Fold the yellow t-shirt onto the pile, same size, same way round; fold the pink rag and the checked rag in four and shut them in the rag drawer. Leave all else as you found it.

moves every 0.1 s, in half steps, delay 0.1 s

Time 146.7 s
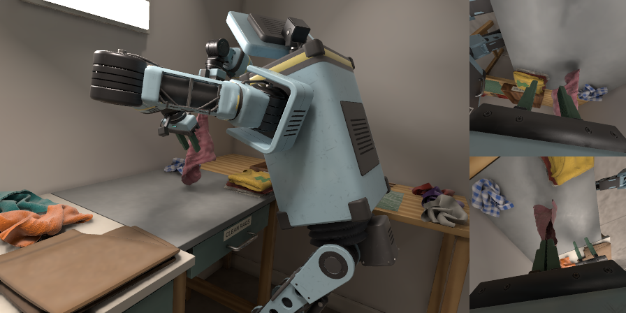C512 R472514547485598486570500429002e534493601 L468552501533582547418500558040e444502399

hold
hold
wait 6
R500498500500504500500 L500500500502498501495
R501498498500510500500 L499500502
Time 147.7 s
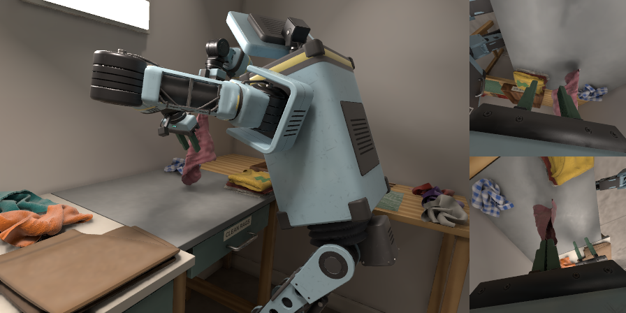C512 R472514547485598486570500429002e534493601 L468552501533582547418500557040e444502399

R502498499500516500500 L499500502502498499500
R502496499500518500500 L501500504502496499500
R502494499500518500500 L501500504502496499500
R501494496501520498500 L499502504502496499500
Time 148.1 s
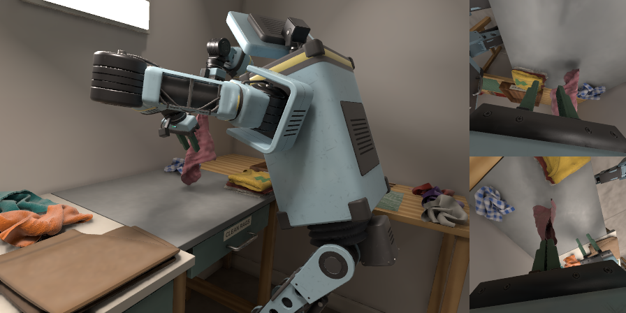C512 R473513547483598487561500421002e535492601 L468552502532581549417500555035e445502398

R501496496501522498500 L499502504502496499500
R503496497500524500500 L499502504502494499500
R503496497500526500500 L501502504504494499500
R502494499500528500500 L501500504504494499500
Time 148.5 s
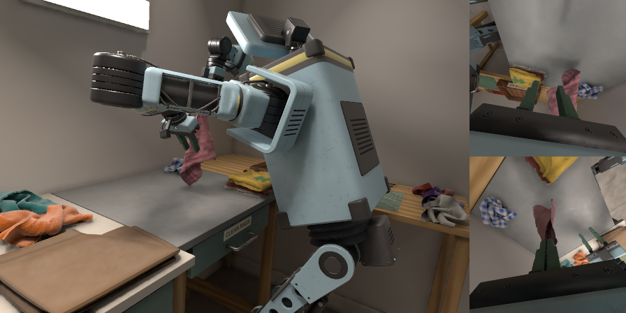C512 R473512546482598491547500412002e535490600 L468552503531579552415499552035e445503398

R503494497500528500500 L498500506502494499500
R503494497500530500500 L498502506502494499500
R503494497500532500500 L498502506504494499500
R503494497500532500500 L500500506504492499500e502496492
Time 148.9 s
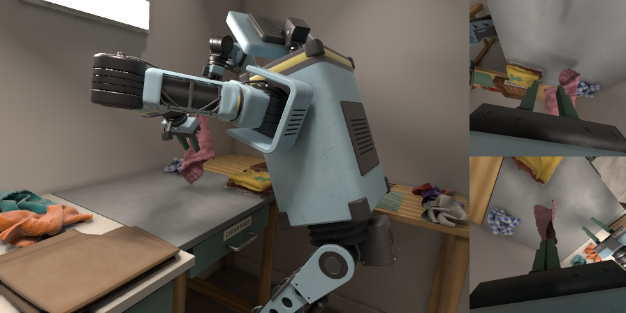C512 R474511545480598495526500403002e535488600 L468552504530578555413499549035e445503397

R503494497500532500500e505478495 L501500504504492499500
R503494497500534500500 L500502506504494499500
R503494497500534500500 L498502506504494499500
R503498497500534500500 L498502508505492497500
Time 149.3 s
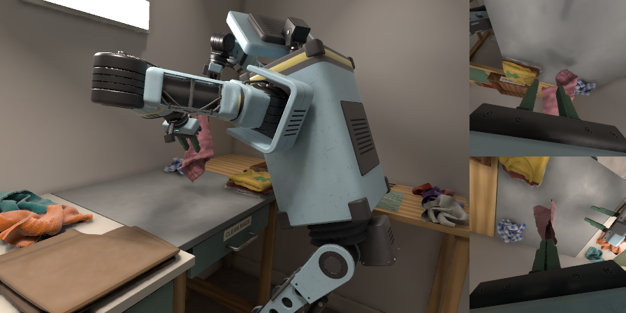C512 R475510544479598500502500400002e536484598 L468553505527576559410498544035e446503396

R503496497500536500500 L498500506505492497500
R503496495500536500500e505472489 L500502506504492499500
R503496495501536498500e508462486 L500502506504492499500
R503496495498536499500 L500500506504492499500
